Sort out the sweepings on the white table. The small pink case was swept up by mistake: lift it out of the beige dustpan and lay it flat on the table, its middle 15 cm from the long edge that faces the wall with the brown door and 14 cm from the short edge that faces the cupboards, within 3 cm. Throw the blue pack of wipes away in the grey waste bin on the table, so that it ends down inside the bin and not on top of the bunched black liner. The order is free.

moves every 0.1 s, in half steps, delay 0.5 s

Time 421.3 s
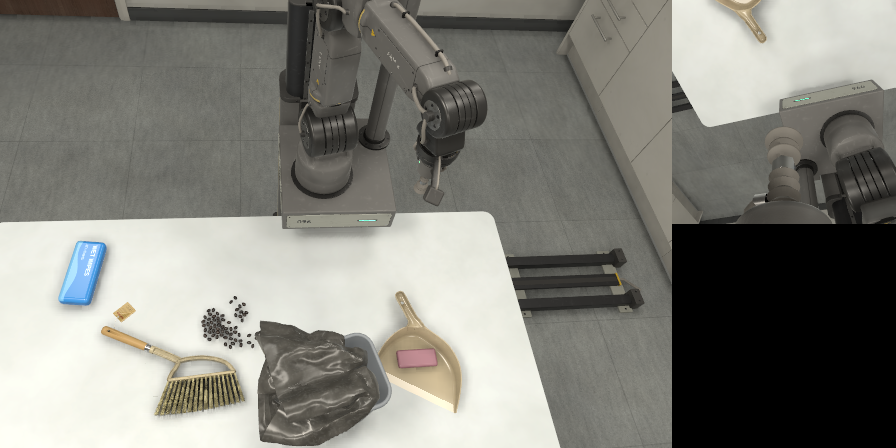C558 R553688389500600500400500491040e516654467

hold
R483508500
R459522498
R434536499500502500500
R416546498
R408548499
R406550500
R404552501500502500500
R404550501
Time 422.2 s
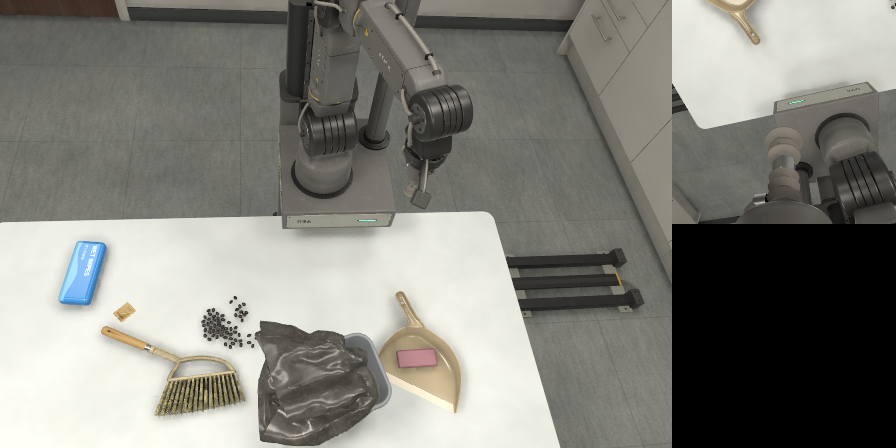C558 R543694389500600500400500492040e515654471

R405550503
R406552504501502502500
R406552504
R406550504
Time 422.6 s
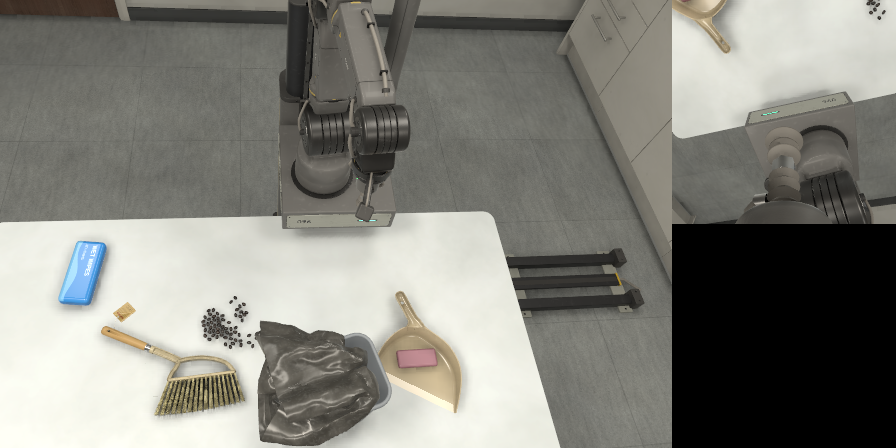C558 R521706389501600500400501493040e513654476

R407550506498502501500
R405552509
R405552509
R407552508501502502500
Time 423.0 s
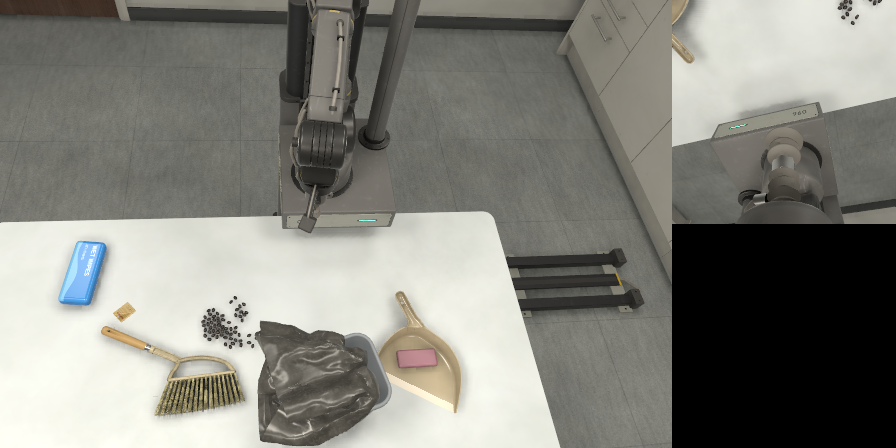C558 R503716390500600501400500494040e513654475

R407552508
R406552511
R407552513500502500500
R407552513
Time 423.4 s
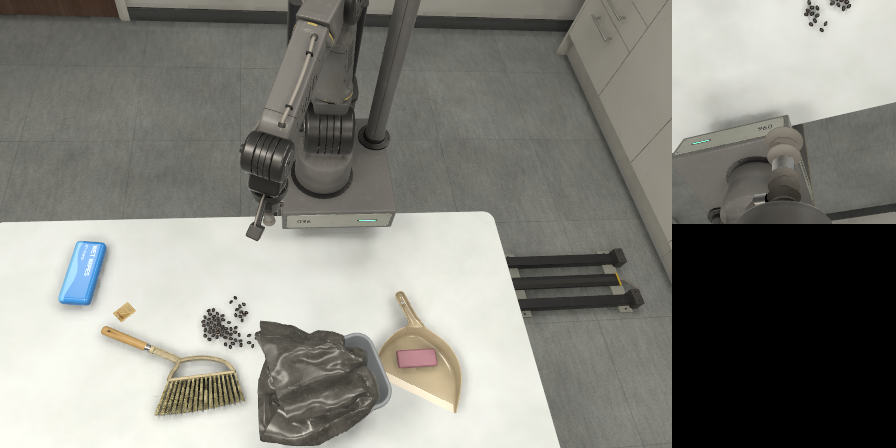C558 R479729392501600500400501495040e513654469

R409552512499502503500
R409554514499502503500
R407554514
R407554514500502500500
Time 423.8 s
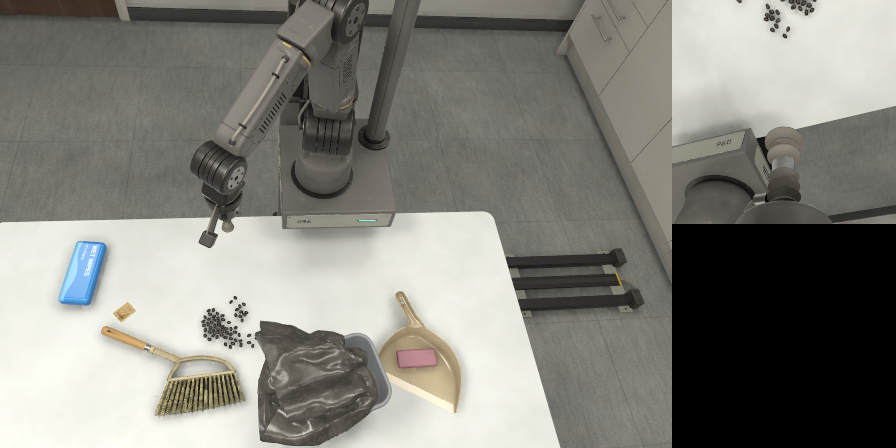C558 R461739394501600500400501496040e511654456

R408554516
R409554518499502503500
R411556518
R411556518
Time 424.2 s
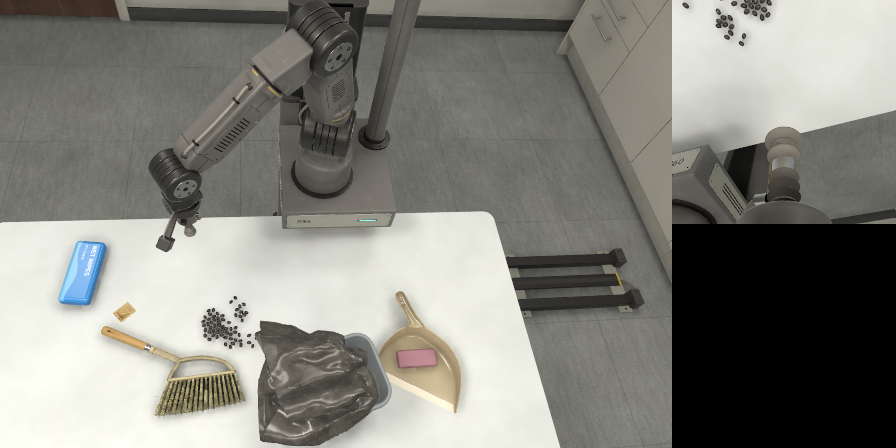C558 R440751397500600500400500497040e504658438

R411556518500502500500
R411556519
R413558519
R414560521499502503500
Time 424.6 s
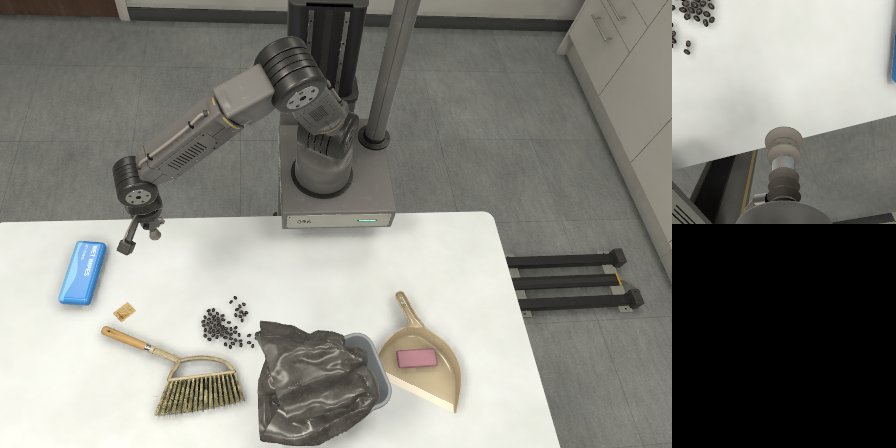C558 R418765401500600500400500499040e490667425

R416562520e430572494
R416562520498502501500e431578497
R418564521
R423564522
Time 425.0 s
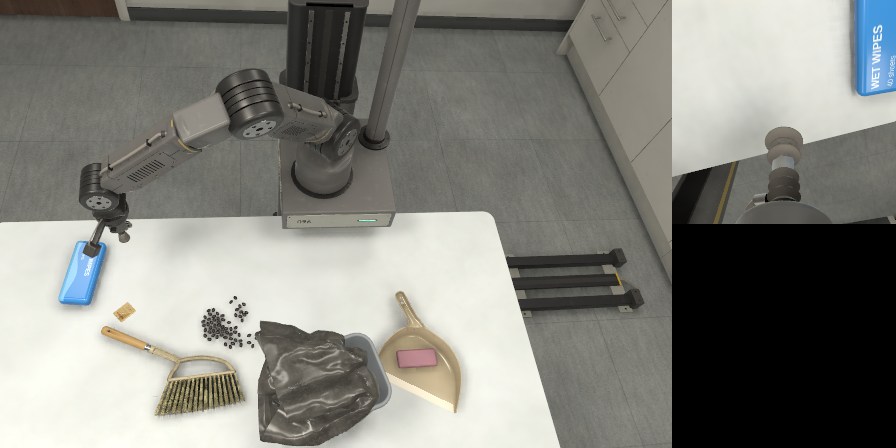C558 R400776406501600501400501499040e473681420

R438556516501502502500
R453544511
R474528505
R490510502498500501500
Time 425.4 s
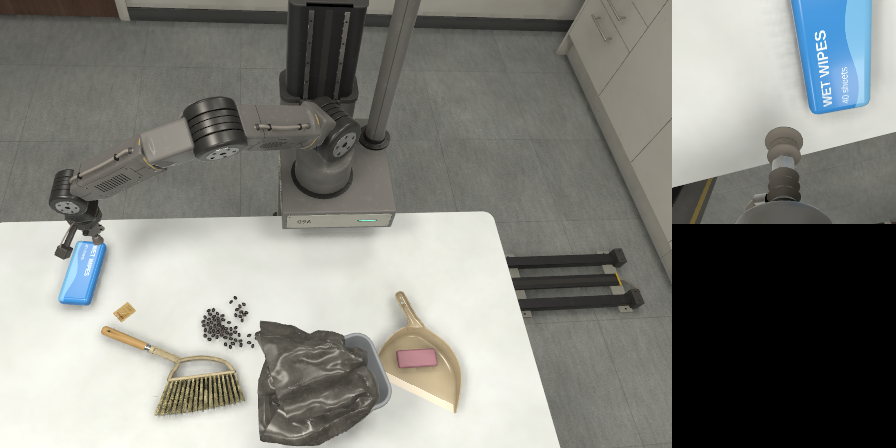C558 R381790411501600500400501501040e457698420

R499500498
hold
hold
hold
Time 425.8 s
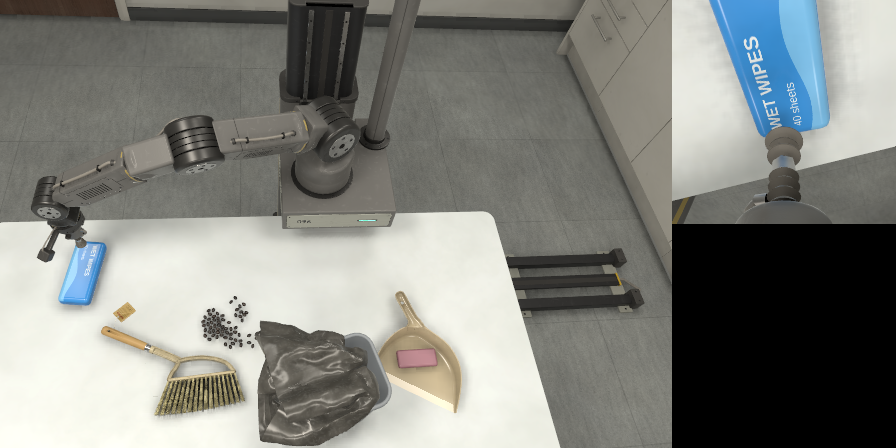C558 R371800414500600501400500502040e448711423

R501526502500502500500
R503550503500502500460
R503550503500502500500
R501536502
R501528502
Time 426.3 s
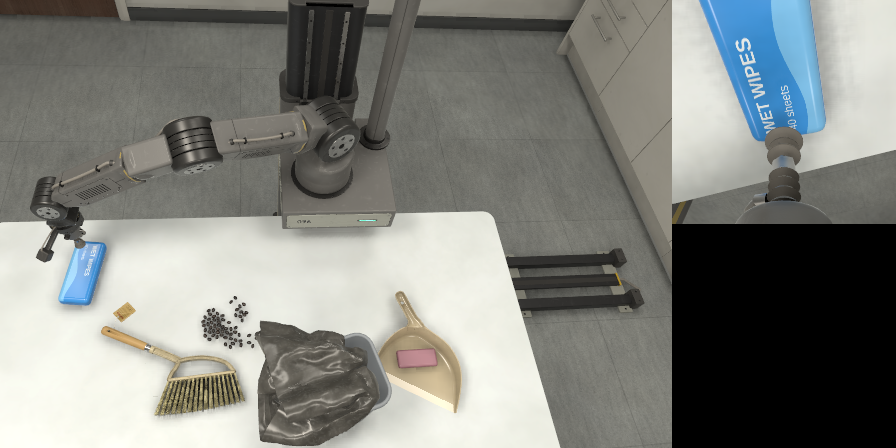C558 R371800414500600500400500501040e448711423

R501522502
R500512500
hold
hold
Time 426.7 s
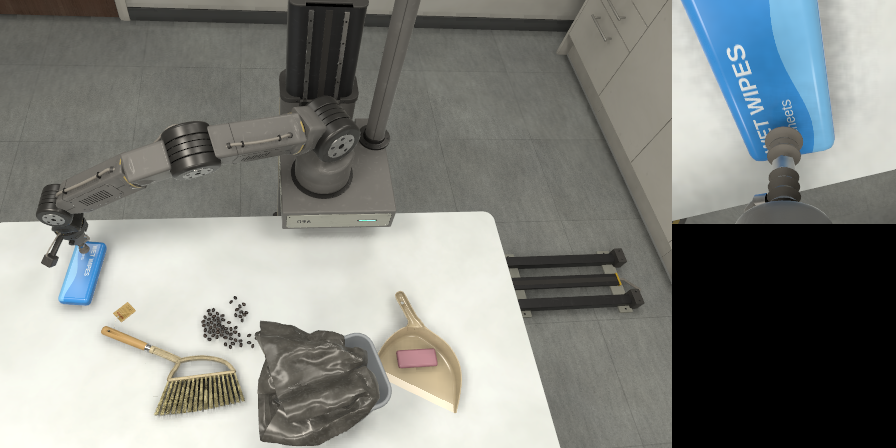C558 R371810414500600500400500503040e446717423

R500486500
R502462499
R509436497
R515422495
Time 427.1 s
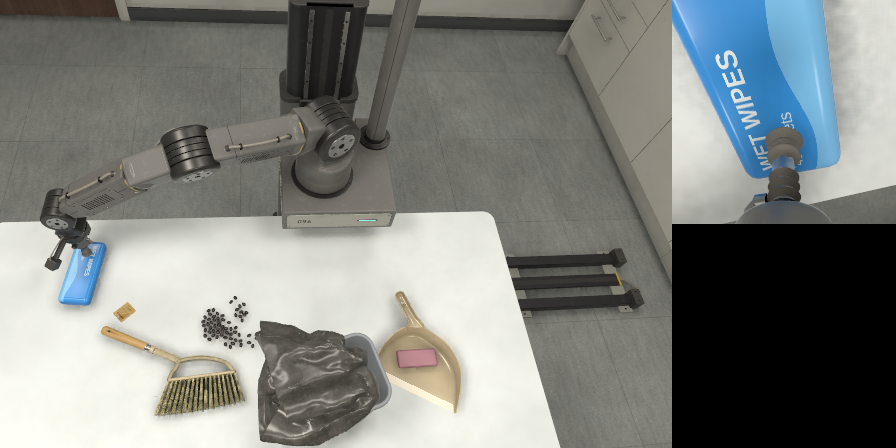C558 R371812414500600500400500503000e446718423

R524424489
R531432487
R528448488e531458487
R520466491
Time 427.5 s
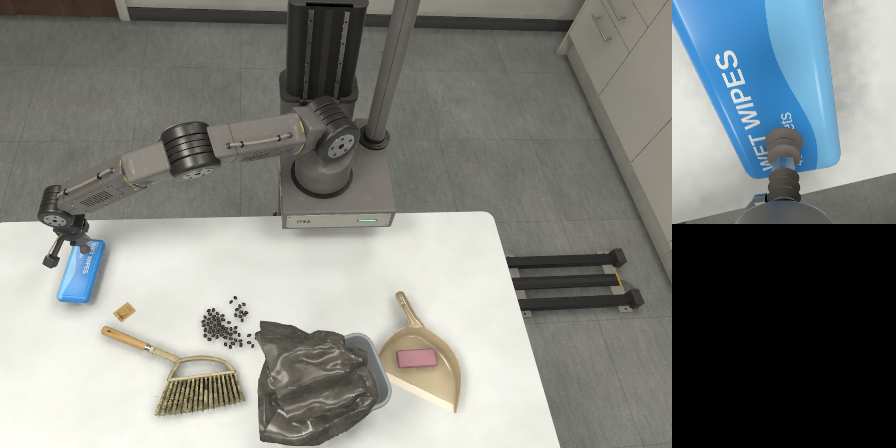C558 R372805414500600500400500503000e448712423

R511484496
hold
hold
hold
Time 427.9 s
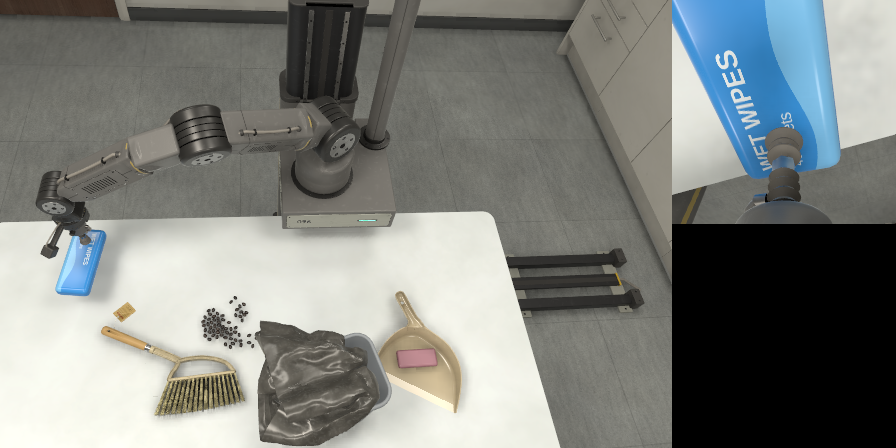C558 R378789411500600500400500503000e455700421

R523484492500490500500
R548464485500478500500
R570450481503470501500
R582444481504466501500
R589440481506464500500
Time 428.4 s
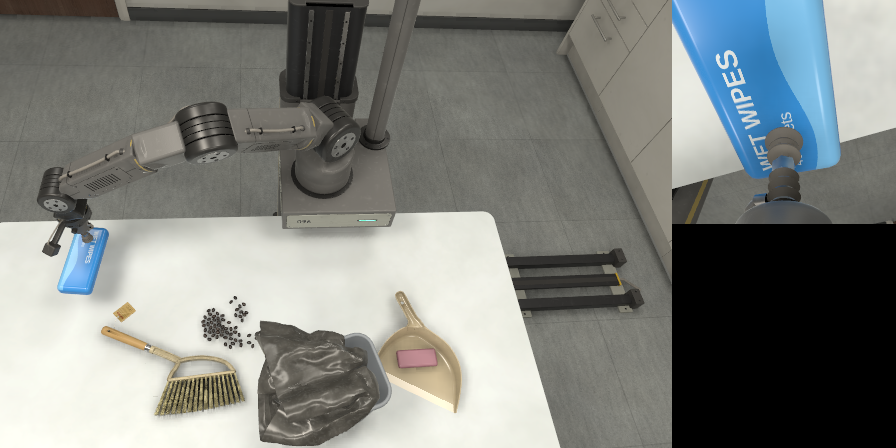C558 R379788411500600500400500503000e456698421

R592440484508464499500
R593442487509464501500
R594444489510464503500
R594444489510466505500
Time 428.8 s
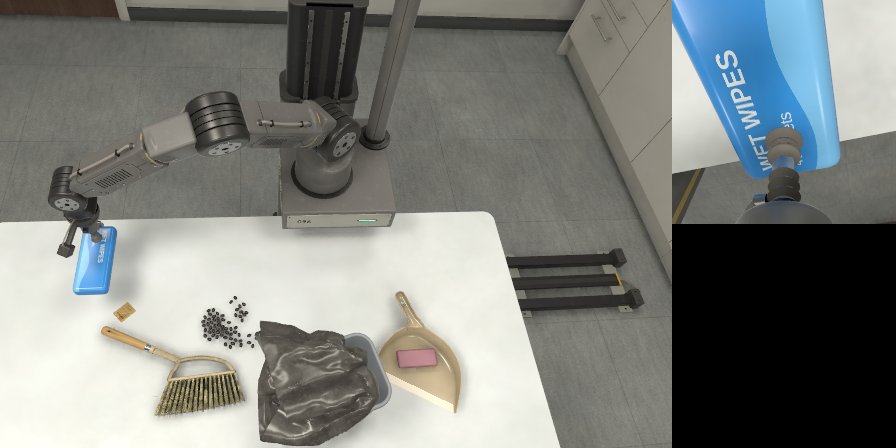C558 R391780408499600501401499485000e468684420

R596444489510466505500
R598446488511466507500
R597448490512468509500
R597448490512468510500
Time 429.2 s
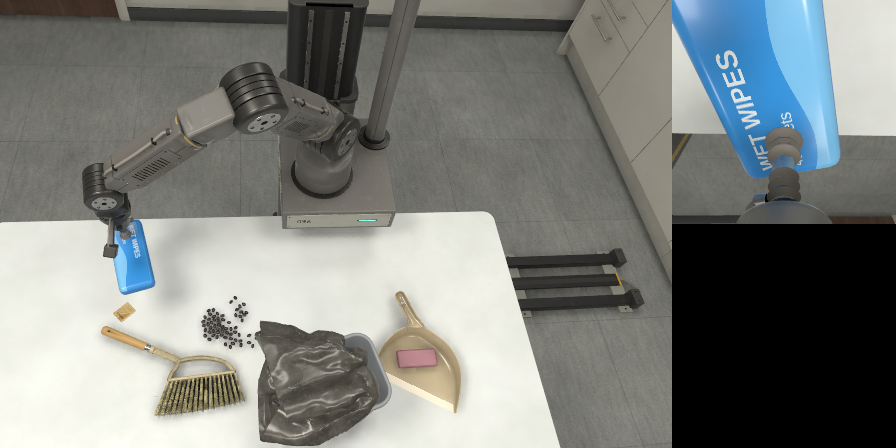C558 R411767405496600507409500458000e486670425

R598450488512468510500
R599450485513470512500
R599452485514470514500
R598454483512470517500
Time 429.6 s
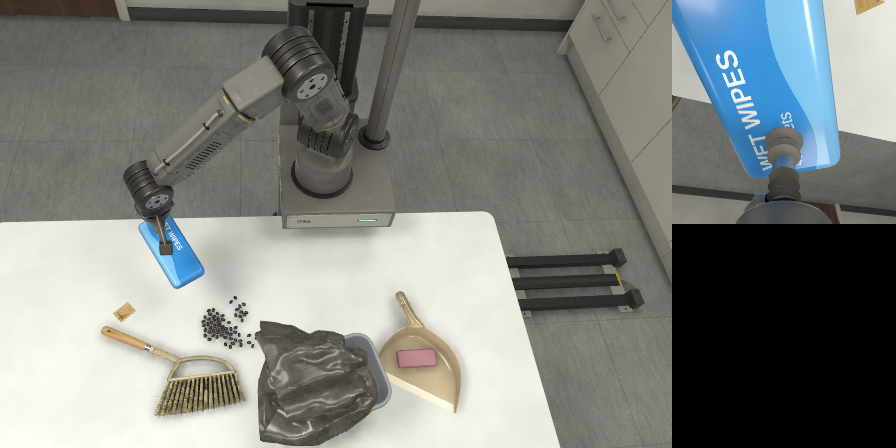C558 R435754402487598514425499434000e503659437

R598454482511472519500
R599456481509472520500
R599458479510472522500
R598460477511474524500
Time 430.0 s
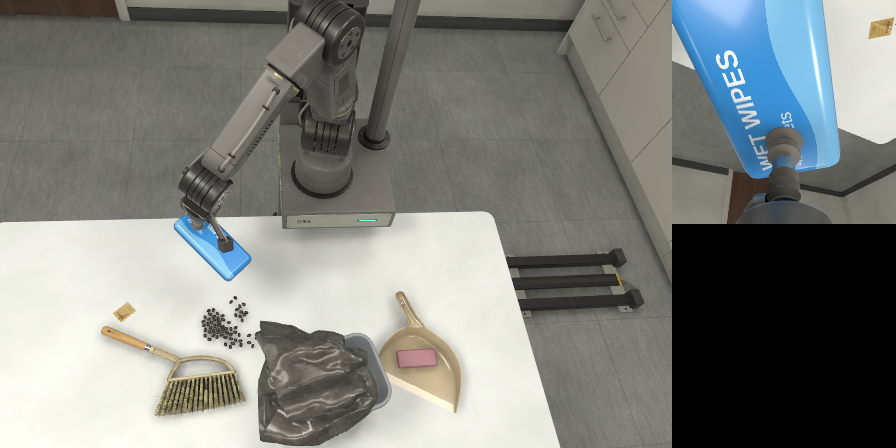C558 R457744399473595518444500417000e512654454

R599464473509474524500
R598466471507474525500
R595468470505476526500
R593472464505478526500
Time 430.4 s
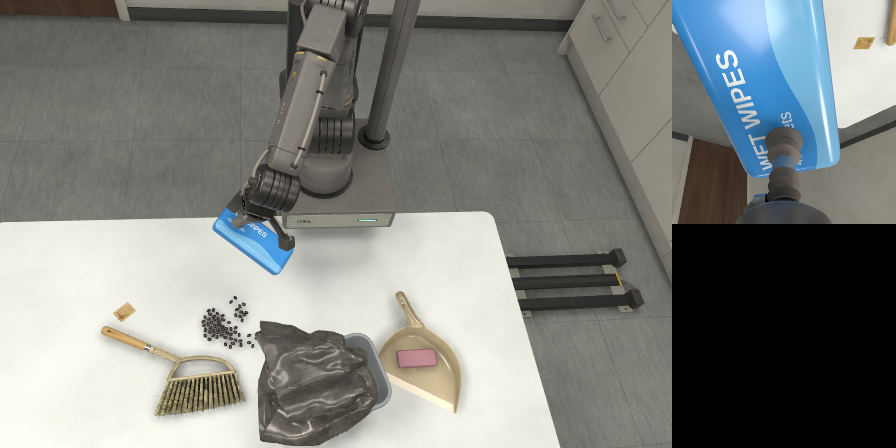C558 R476735396457589517461499408000e514653465

R590476461504478528500
R589480459502478529500
R586482456502478529500
R582486451501478532500
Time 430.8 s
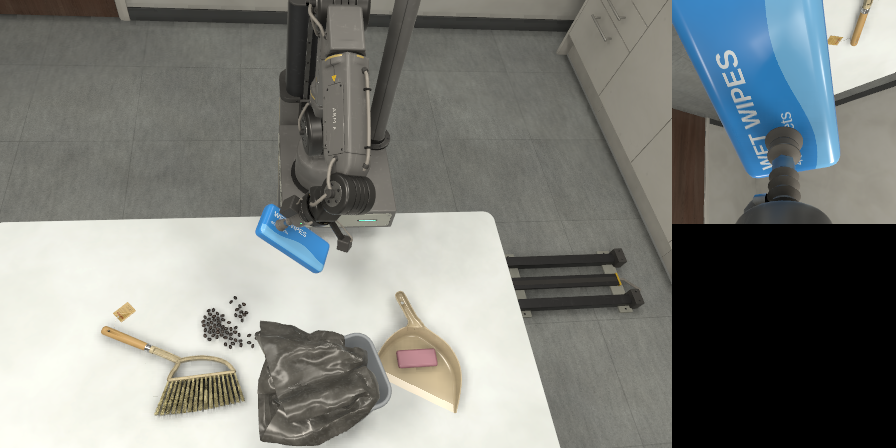C558 R498727390437577512480499402000e516653462

R578492446499478532500
R575496443496480531500
R569500439495482532500e558532438
R562506435495482532500
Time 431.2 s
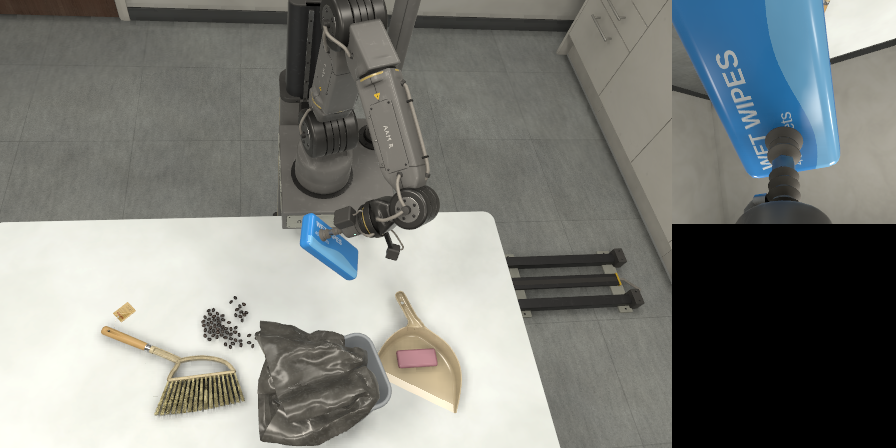C558 R518722381421561502498499400000e523655449

R558510432495482532500
R549516429493482532500
R542520427491482533500
R535522428491484533500
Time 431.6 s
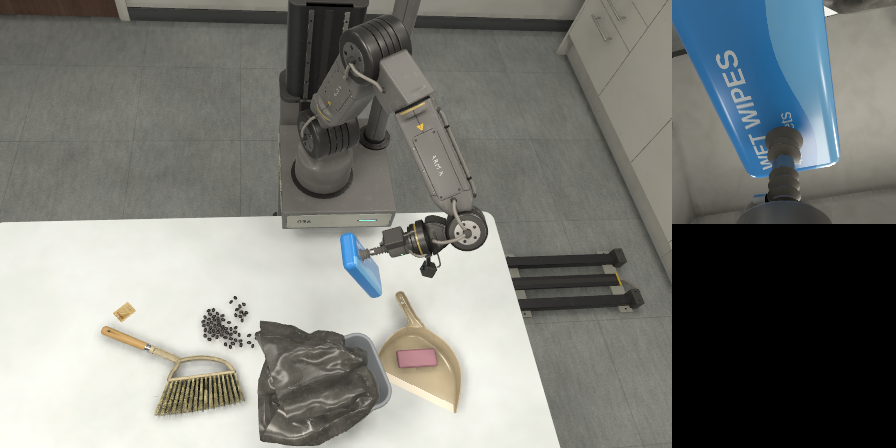C558 R535720369409540488513499401000e535661434

R530522431490486531500e551558460
R520520444492488526500e547548477
R514514461496490518500e533534486
R503506480497494510500
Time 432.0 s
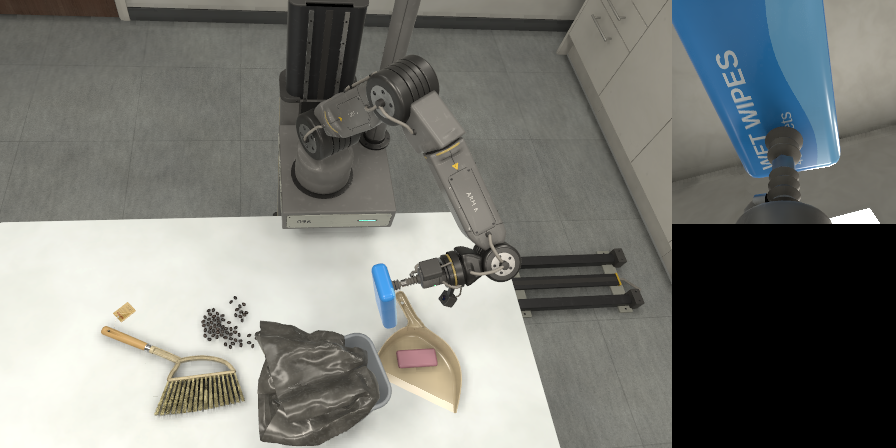C558 R548723353405516474526499403000e548672422

hold
R497498499
hold
R497500499
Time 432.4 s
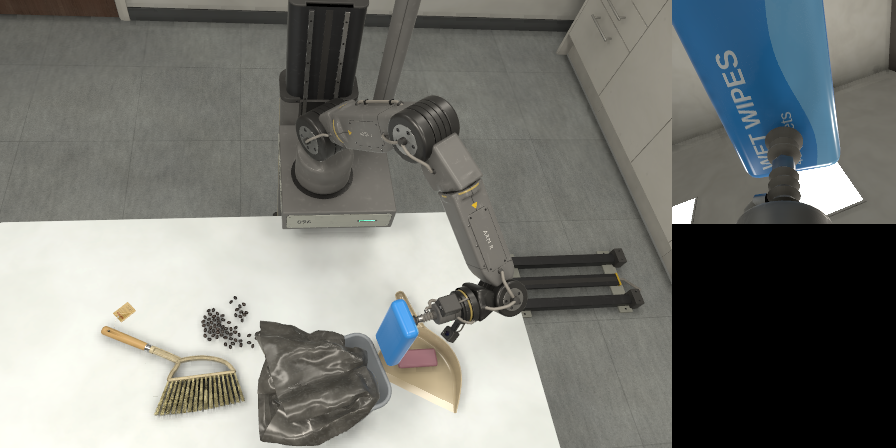C558 R554728340407494465535500406000e557682415

R483504493
R468510488
R465520485
R470528488502502499500
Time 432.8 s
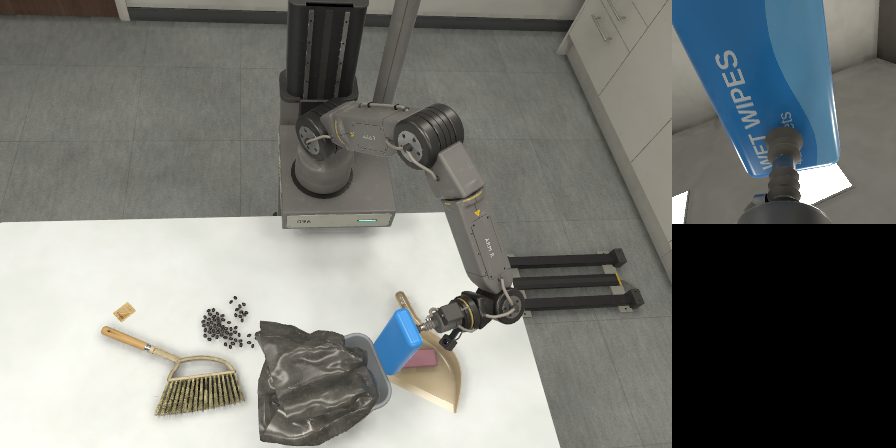C558 R554728338407491463537500407000e558683415

R479544490
R490558495
R495562498
R493562498
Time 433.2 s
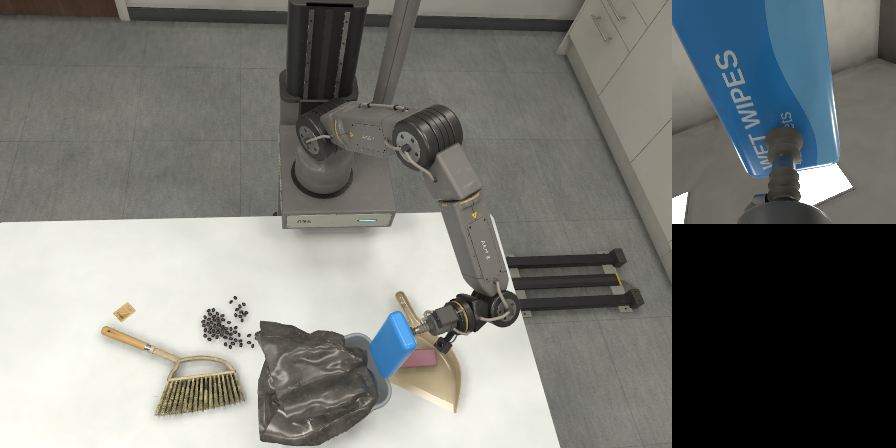C558 R550730336407491464537500407000e556683413

R493562498
R493562498501500502500
R490552497496498508500
R488540496494498513500
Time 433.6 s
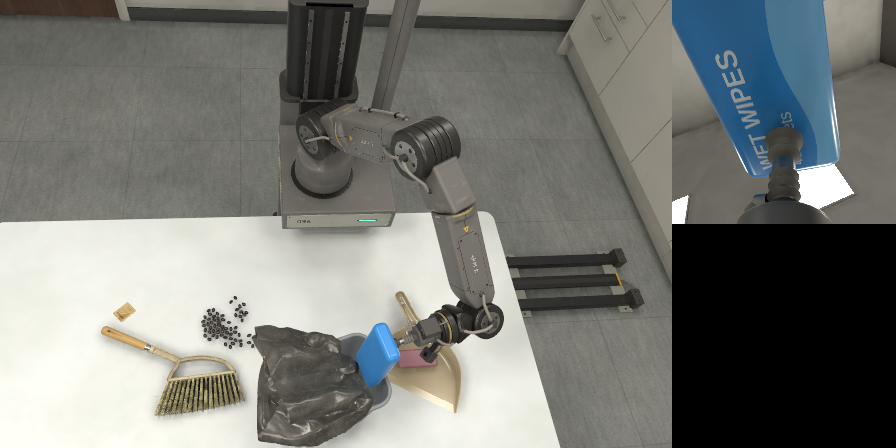C558 R546742335407491464536500407000e558689409

R488526496495500515500
R490514495495500515500
R495506498497500510500
hold
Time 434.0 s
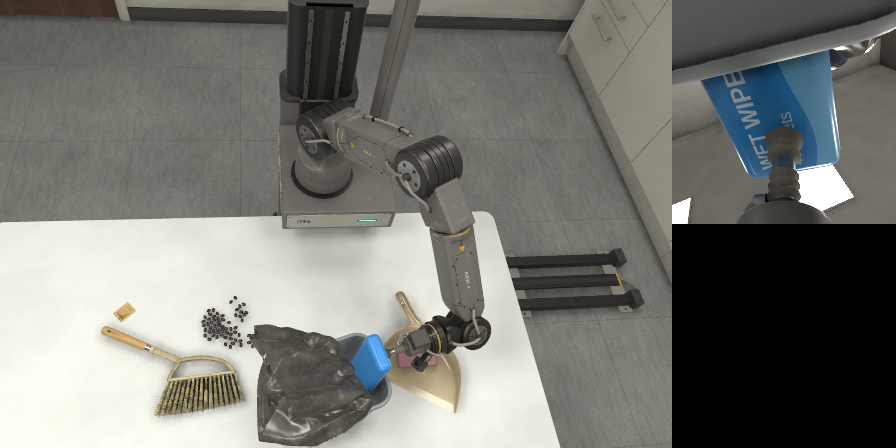C558 R544754334407490464536501407000e561697404

hold
hold
R498500501500500500530
hold
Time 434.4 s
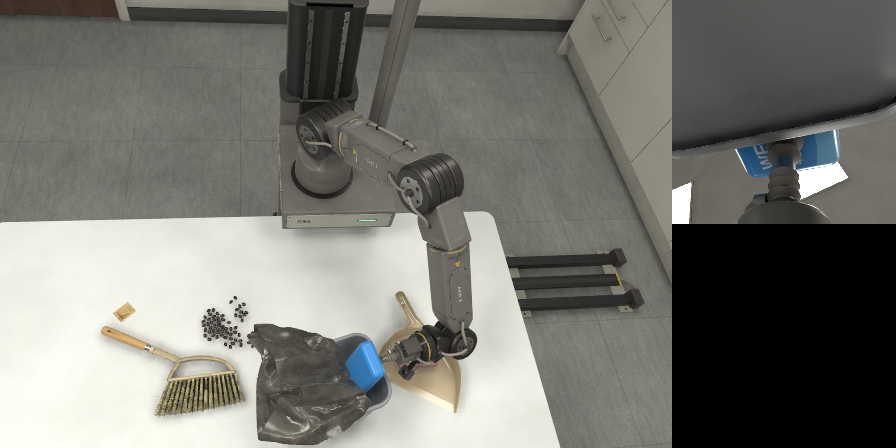C558 R542759333409478464536500407000e563704402

R500498500
hold
R500500500
hold
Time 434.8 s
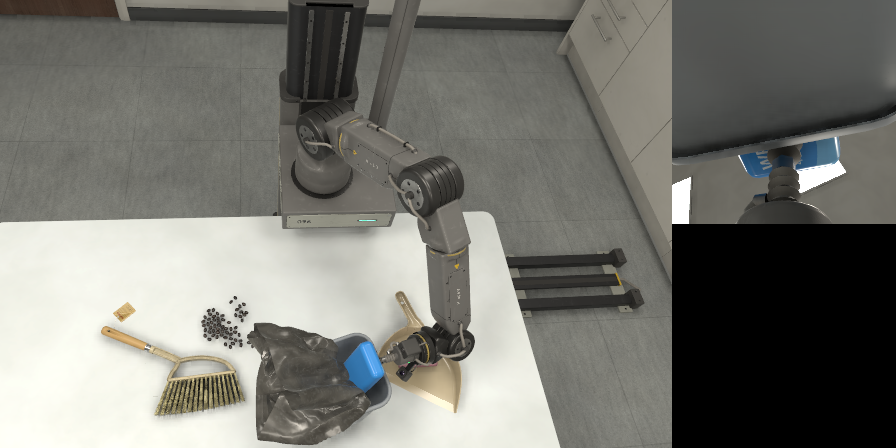C558 R542759333409479464536500407000e563704402

hold
hold
hold
hold
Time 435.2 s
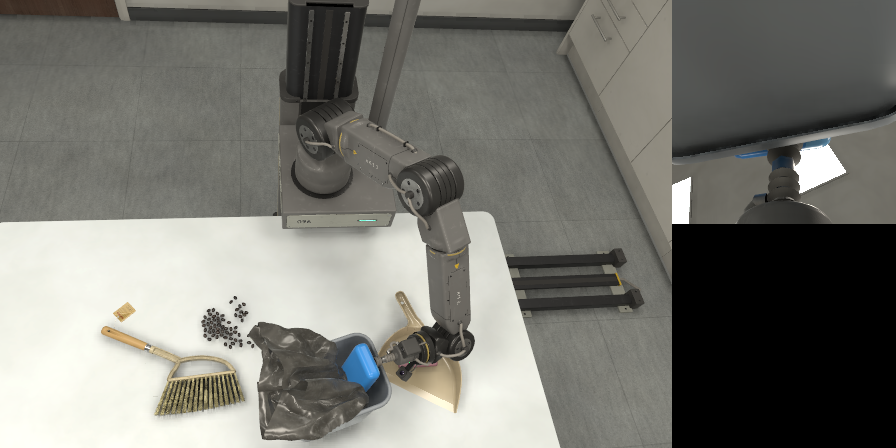C558 R542759333409478464536500407040e563703402

hold
hold
hold
hold
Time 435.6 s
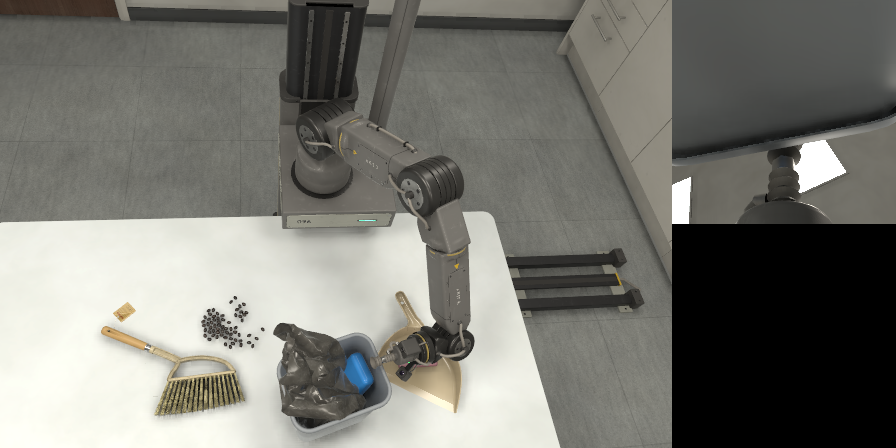C558 R542759333409478464536500407040e563703402

hold
hold
hold
hold
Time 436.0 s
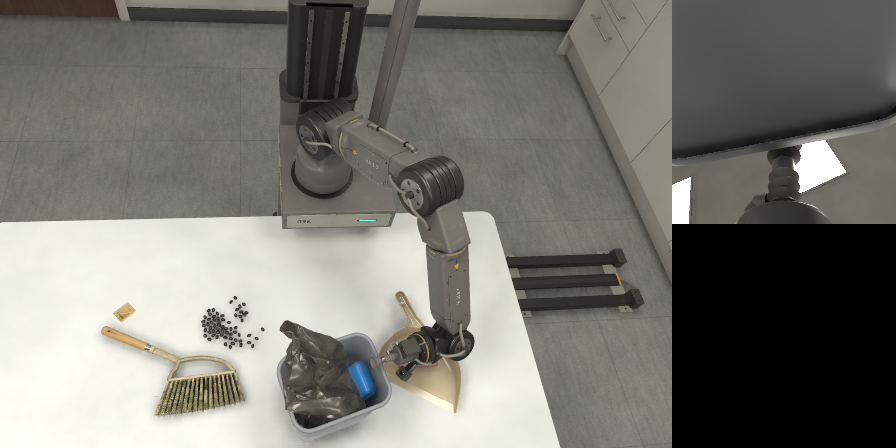C558 R542759333409478464536500407040e563703402

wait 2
R512496504503504490500
R523494511506506481500
R533496516509508473500
R538502518510510469500
R541508519509512467500
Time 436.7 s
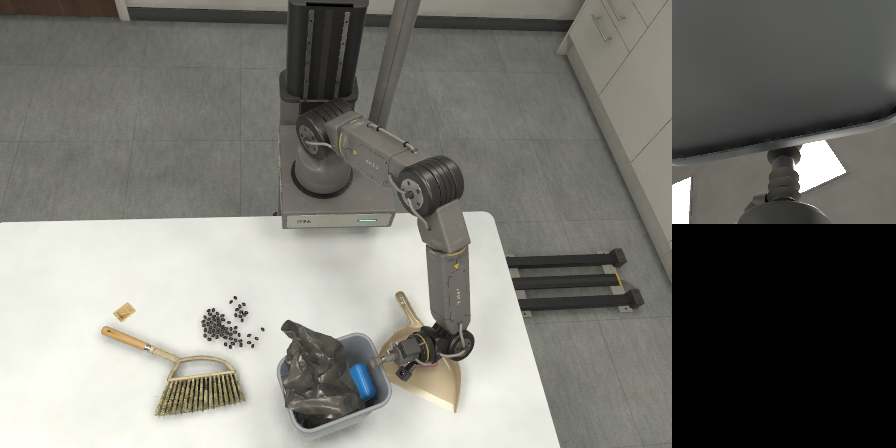C558 R542759333409478464536500407040e563703402

R540514522511512466500
R537518521511510466500
R535522521509510465500
R535526521507512466500
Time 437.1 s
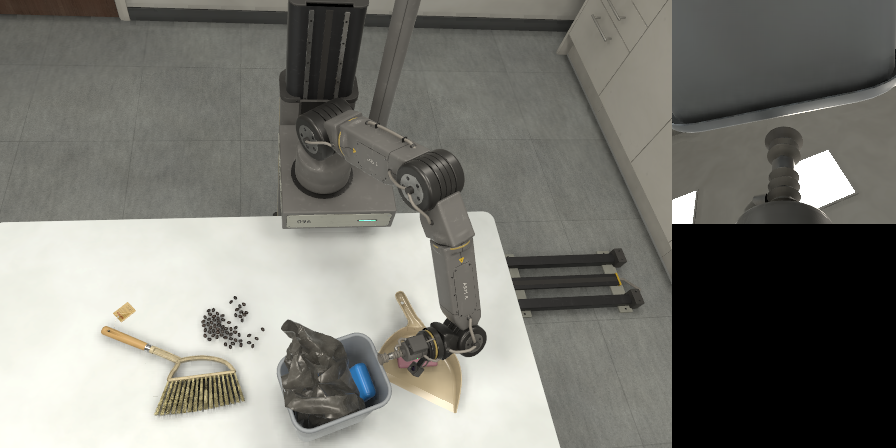C558 R549759336405498469531500405040e561699404

R535528519507512466500
R532528518506512464500e480494492
R530530519506510464500
R528532518506510464500
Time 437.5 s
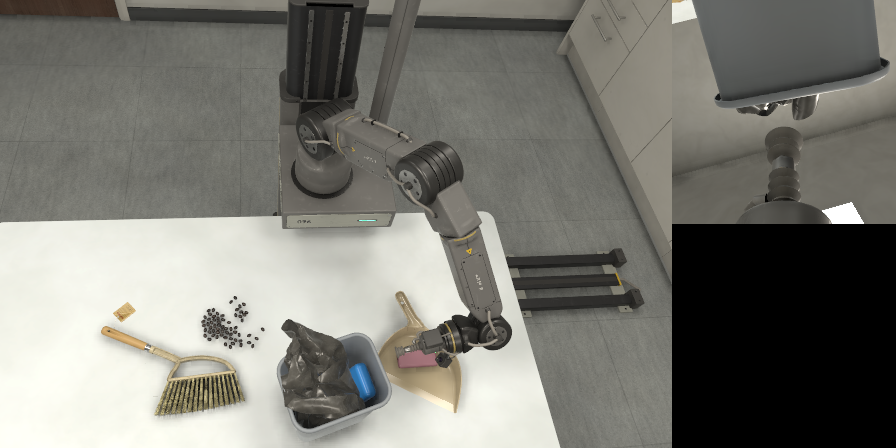C558 R557763341406525478523500403040e560696405

R528534518504512464500
R525536516504512464500
R525538516504510464500
R524538515502510463500
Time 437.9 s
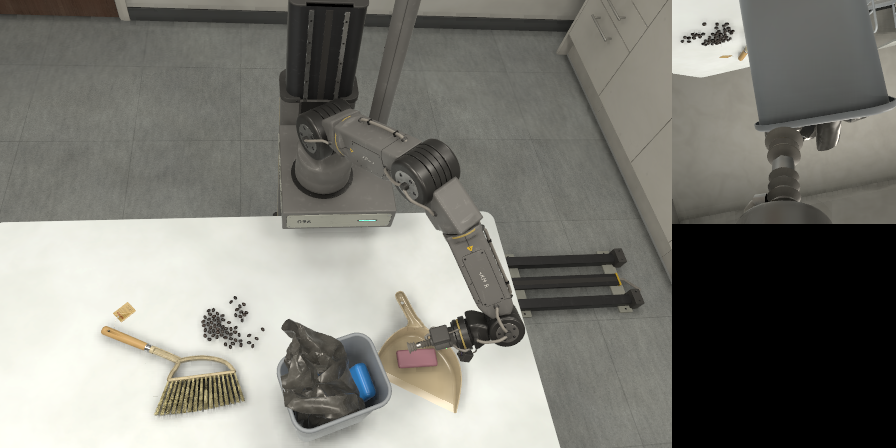C558 R565769345415550488514500401040e557695403

R522538513500512464500
R520538514500512464500
R519542512500510464500
R517542511500510464500
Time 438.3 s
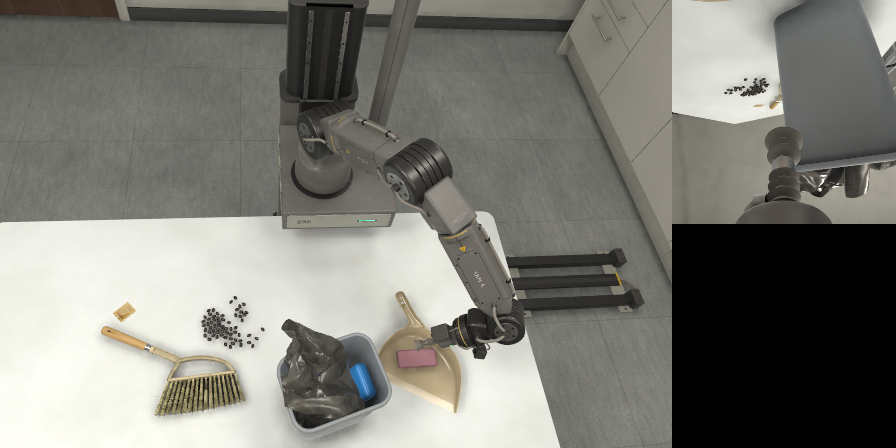C558 R570776349428569495507500400040e553693402

R515544512499512462500
R512544509497512463500
R511544507498510465500
R508544505496510465500
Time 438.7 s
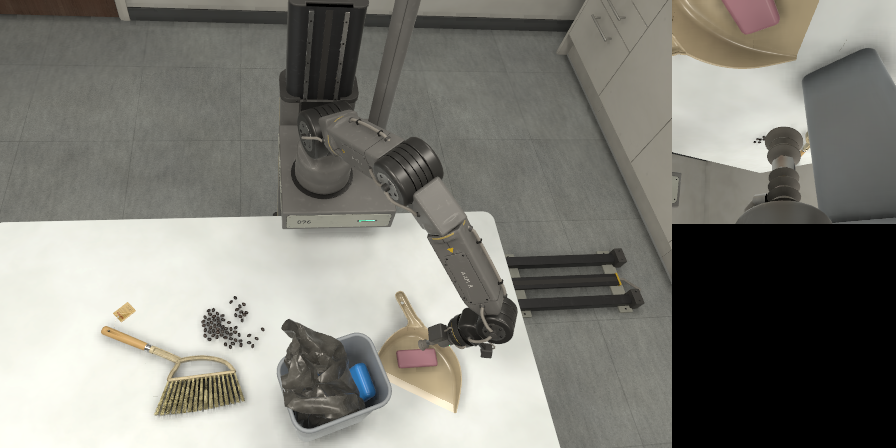C558 R575785352449586500498500400040e547691400

R506544504496510465500
R503536503496508472500
R501524502497506480500
R501512502
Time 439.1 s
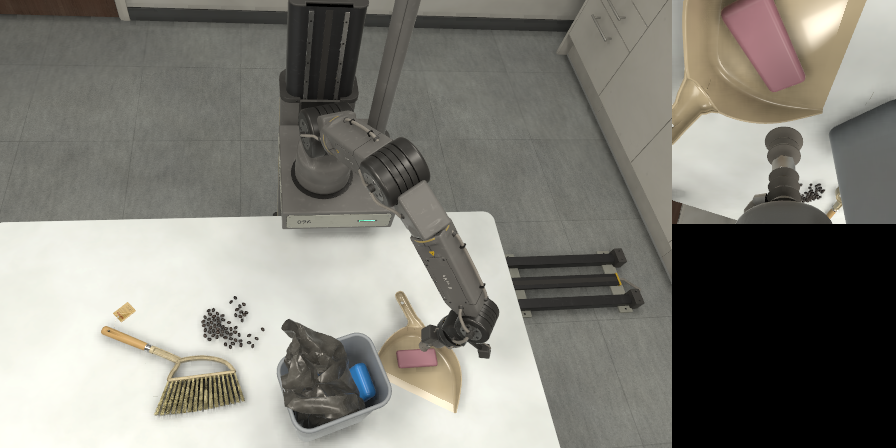C558 R578795354475597502490500401040e540691398

R500504500
hold
hold
R500524500
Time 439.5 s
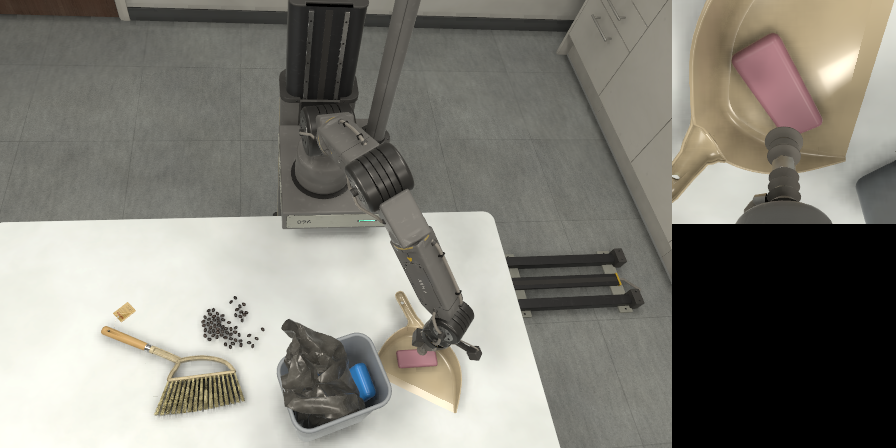C558 R579804355499600500483500402040e534692396

R500546500500500500460
R502546499
R500536500
R500528500
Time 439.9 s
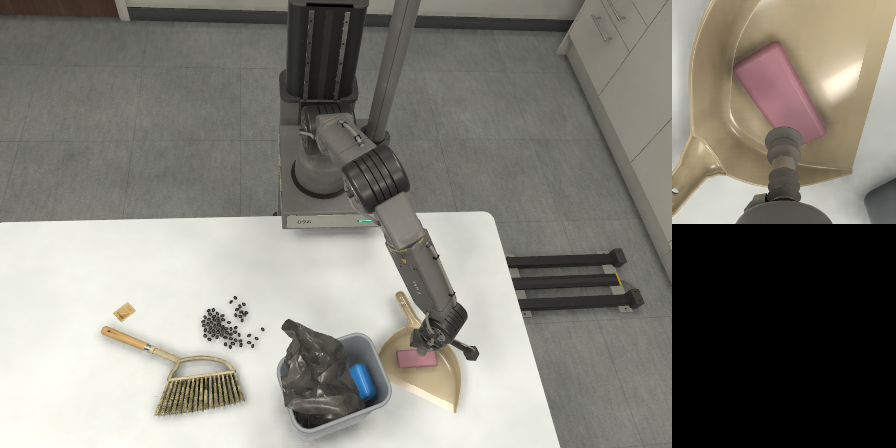C558 R579804355500600500482500402040e534692395

R500520500
R500510500
R500506500
hold
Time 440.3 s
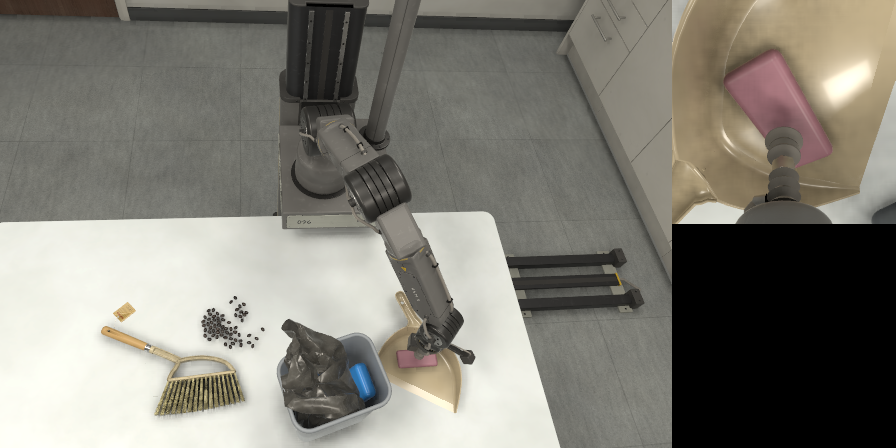C558 R579812355500600500483500402040e536698392

hold
R500482500
R500456500
R501432502
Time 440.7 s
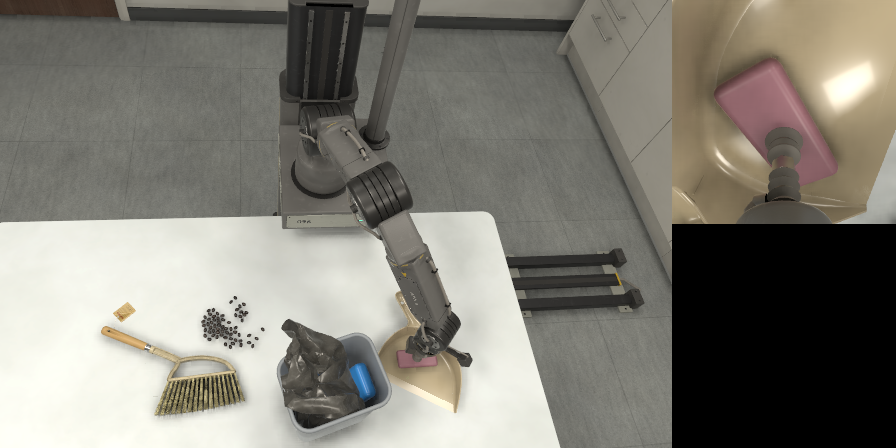C558 R579816355500600500482500402000e537699392

R500424500
R500436500
R500456500e483476511
R500478500
hold
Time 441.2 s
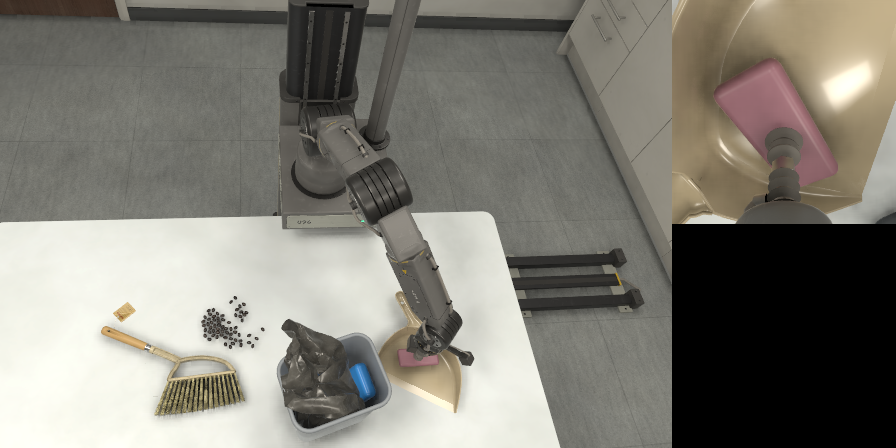C558 R579809355500600500482500402000e535693395

R500500500
hold
R501500504
R513500525
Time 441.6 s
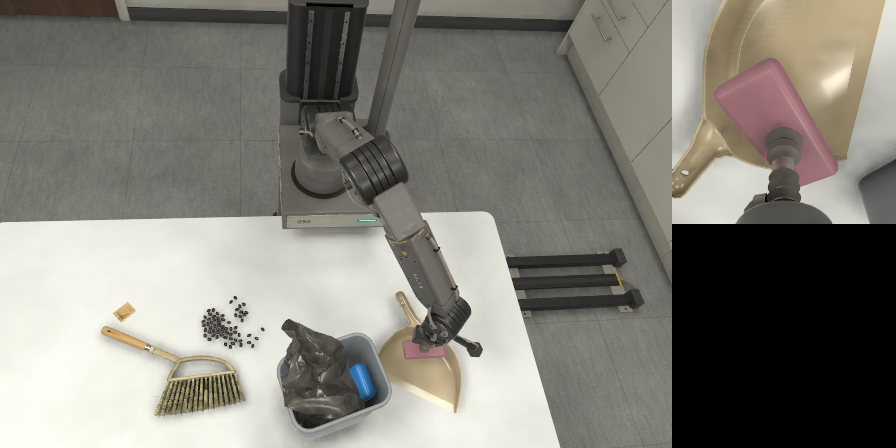C558 R579797355500600500482500402000e532688398

R524500549
R535500572
R542498587
R545498594
R545500594
